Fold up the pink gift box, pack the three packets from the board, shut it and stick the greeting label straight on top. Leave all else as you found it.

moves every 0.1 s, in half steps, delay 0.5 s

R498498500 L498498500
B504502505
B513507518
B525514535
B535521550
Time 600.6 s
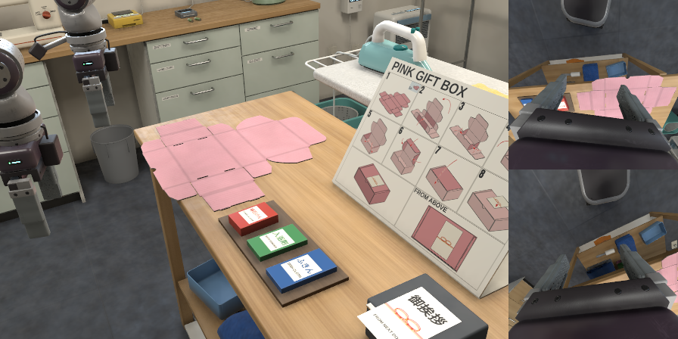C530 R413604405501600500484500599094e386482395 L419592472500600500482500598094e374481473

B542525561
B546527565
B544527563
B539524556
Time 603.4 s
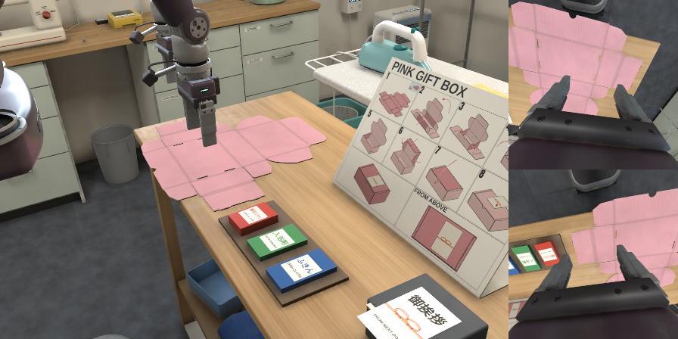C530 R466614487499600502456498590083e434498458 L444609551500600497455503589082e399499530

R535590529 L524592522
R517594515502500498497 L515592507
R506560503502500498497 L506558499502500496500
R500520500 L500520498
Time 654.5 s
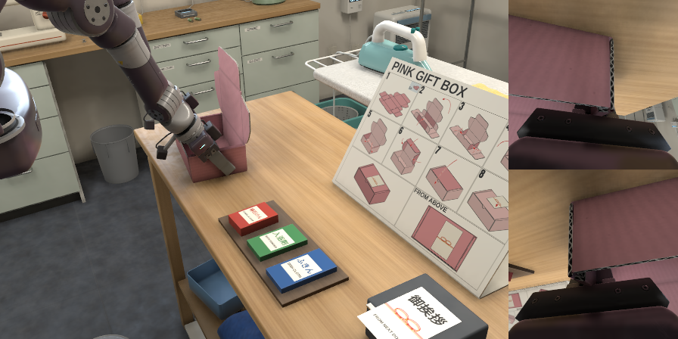C530 R475647506553583517470500595015e422539466 L456646556553583518468500595013e406532535

hold
R498502504502498496508
R498508504
R498512504
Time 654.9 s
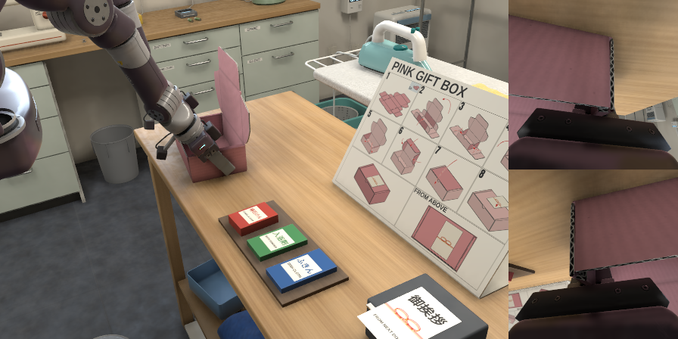C530 R475646505553583517470500595013e422539466 L456646556553583518468500595013e406532535

R498518504
hold
R498518502502496498508
hold
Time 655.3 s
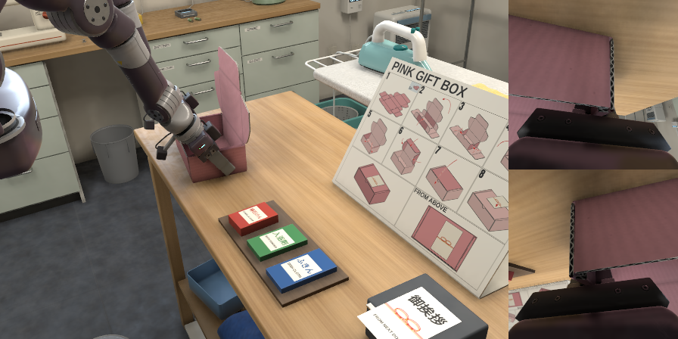C530 R475647505554583516470501595014e422539466 L456646556553583518468500595013e406532535

R500516502
hold
hold
hold
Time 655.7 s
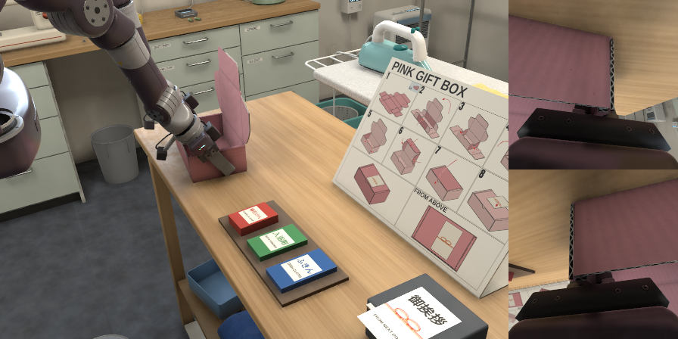C530 R475647505553583517470500595015e422539466 L456646556553583518468500595013e406532535

hold
hold
hold
hold
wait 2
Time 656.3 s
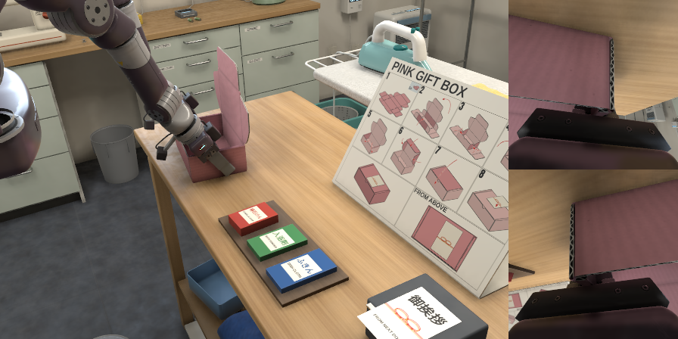C530 R475647505553583517469500595015e422539466 L456646556553583518468500595013e406532535

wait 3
R500506504502498496490 L502504498
R500498502 L500500496
R502496500503492494500 L495500488500494496500
R504498496503486494500 L486500481500488496500
R503498494502484496500 L480502476500484498500
R503500494502484498500 L482502475500486498500
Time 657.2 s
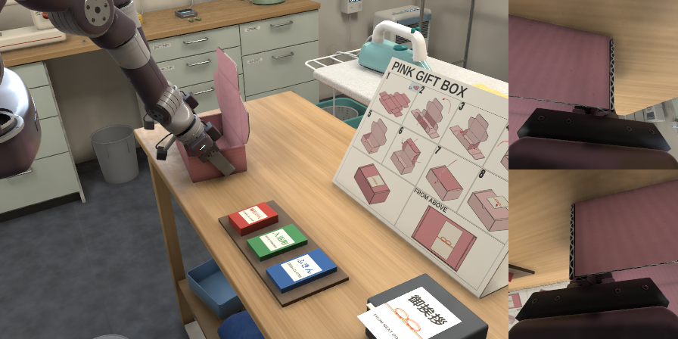C530 R475647505553583517469500595015e422539466 L455646556553583518468500595013e406532535

R502500498 L491502485500492500500
R500500502502496498527 L497502492500498500527
hold
hold
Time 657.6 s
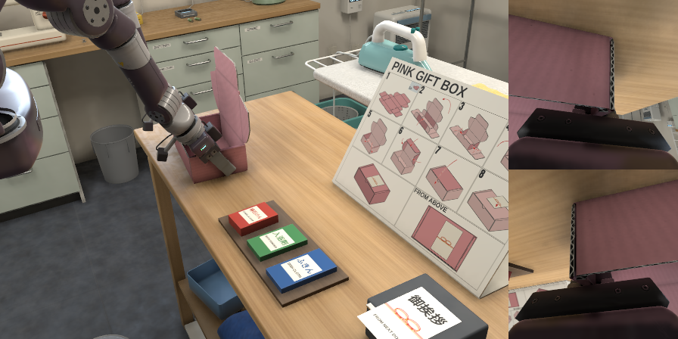C530 R475647505552583519465500594014e422539464 L454646554553582521464500593013e406531533

hold
hold
hold
hold
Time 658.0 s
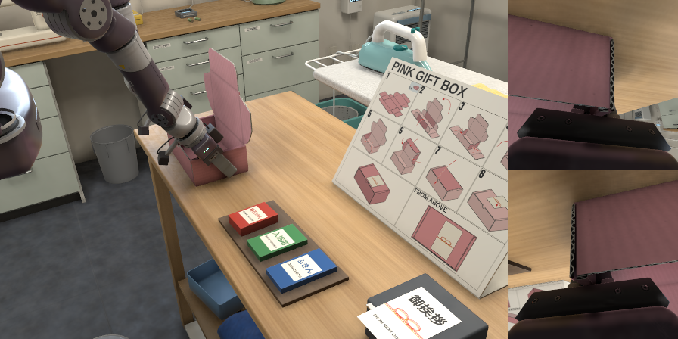C530 R476647503551583522459500591014e422539461 L451646552552582524458500591031e407531531

hold
R496492500500500498506 L498494498500498498505
R490450495498500504500 L492458495498500504500
R485406489495498514507 L485418493497500510509
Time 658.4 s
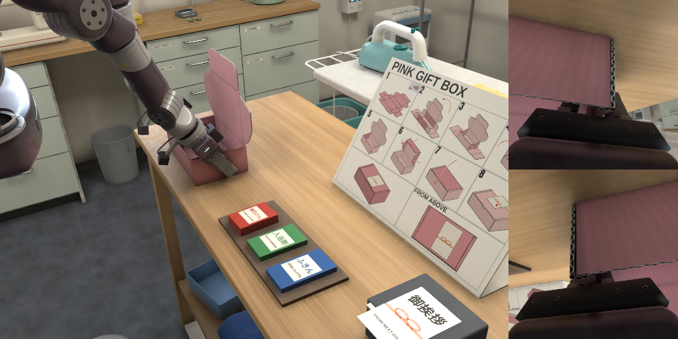C530 R476647503551583523459500591028e422539461 L452646551552582523458500591040e407531531

R487398469496496524500 L480400496499504514500
R498416452497496532505 L478404502503510514505
R510448449499496532500 L481430512511516511500
R514480451500496526500 L486462521517522507500
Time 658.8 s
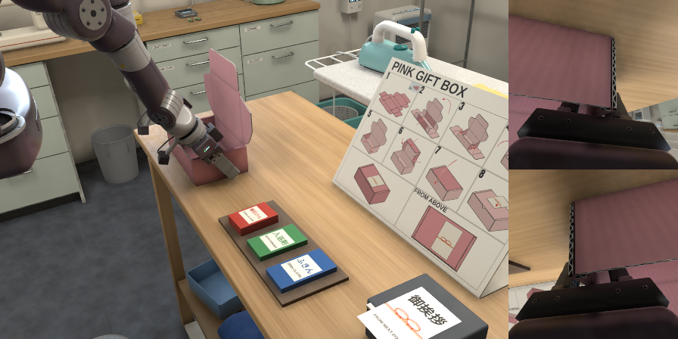C530 R475646504551583523459500591047e422539461 L451646551551583524458500591040e407530530

R516492454500496522500 L488476527520524504500
R514492455500496522500 L484476525522524504500
R512494453500496522500 L484474523522526504496
R511500447496498518500 L486476523520528504500
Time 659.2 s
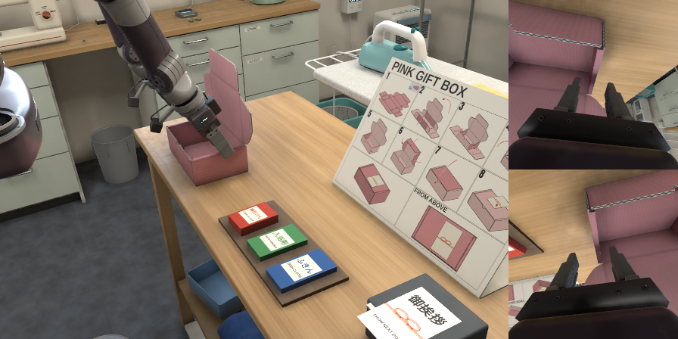C530 R474625497534592522458494590059e431510460 L447625551544587522463495593045e399509528

R513502443487500515500 L488476523518530502500
R517502442483500514500 L488476525516530503500
R519500444483500512500 L488478525516530503500
R523502442483500510505 L492478525512534503500
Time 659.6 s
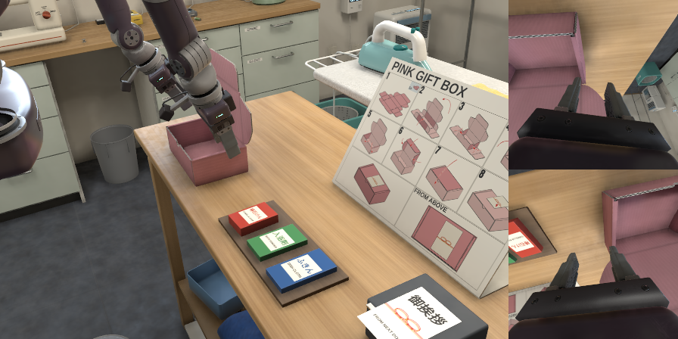C530 R477624488519596523457487589059e441505458 L444620556545585526478482596045e396506529

R526504435482502506500 L500476524502540502497
R530506431482502504500 L506476524492544505500
R532508431484500503507 L504478522488546505500
R530512433488498503500 L506482520486546505500
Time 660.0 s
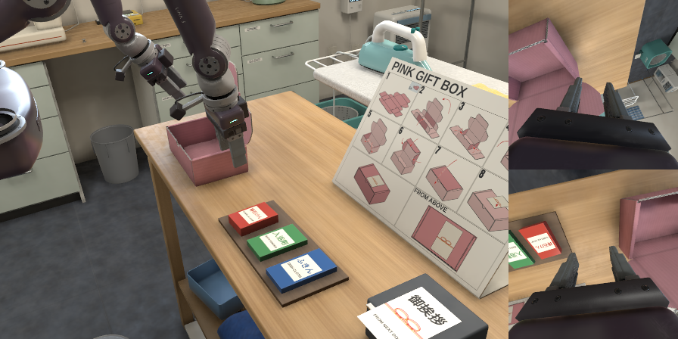C530 R481624477507598517457487590059e449504452 L442615561549583527500468595041e392502532

R528512435 L507484513482544506500
R528514435 L507484511480542506500
R532514429500498498507 L507480511478548506500
R540520410 L510474517473562508500
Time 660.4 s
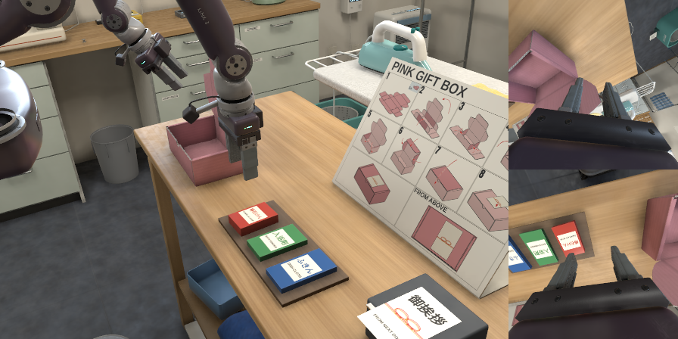C530 R486625464501600505459496591064e453506447 L442610566554583514529466590038e388499539

R540520412 L518476521471566511497
R522510450 L541486514475556510500
R507502485498498498500 L552494503482538506500
L530500495490518503500
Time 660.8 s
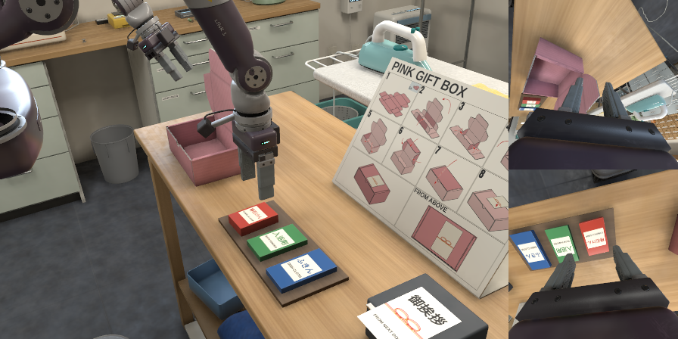C530 R493628450499600500458499591071e458510439 L444606570551585486558479579038e388499549

hold
L499496494500500496500
hold
L502498498
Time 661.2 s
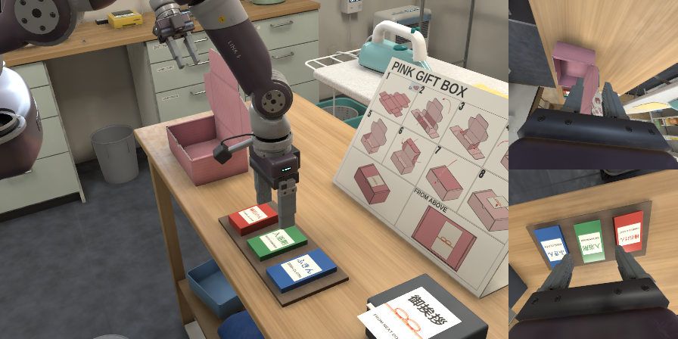C530 R500631434499600501457499590078e462515429 L449602574530582451587497549035e393517559

hold
R498498500
hold
hold
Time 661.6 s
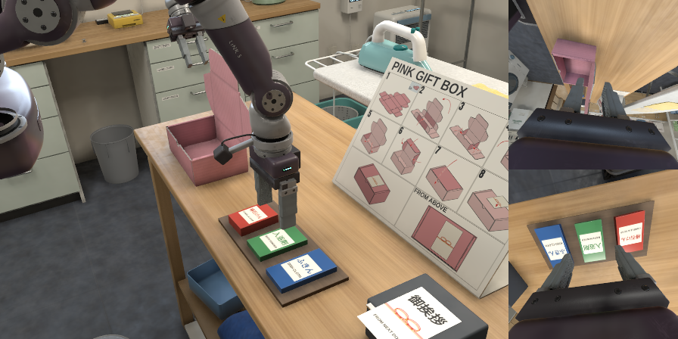C530 R500631434500600500456500590078e462515429 L453602574525580445591500542035e396526560

R498498498 L494496499
R498498498
L496498498
R498498498
